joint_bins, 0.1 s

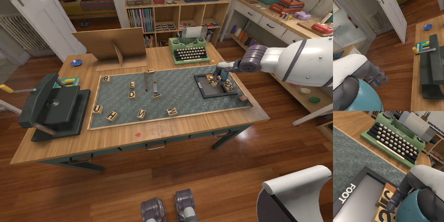R joints 135 80 -124 114 52 -45 57, 678 -457 68, 0 0 -100, 100 -8 0, 12, tips 22 37 153, 23 82 154, 9 55 79. L joints 146 115 -75 137 82 -99 44, 369 563 395, 0 1 -100, -88 -48 0, 119, tips 22 14 152, 30 -130 154, 6 -130 154. Torso joints 387. Base. Camera 219 -16 563, 53 -12 -84, -23 -97 0

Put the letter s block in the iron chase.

125 127 128 127 125 130 130 0 128 128 128 128 128 128 128 128 128 128 128 128 128 128 128 128 255 128 128 128 128 128 128 128 128 128 128 128 128 128
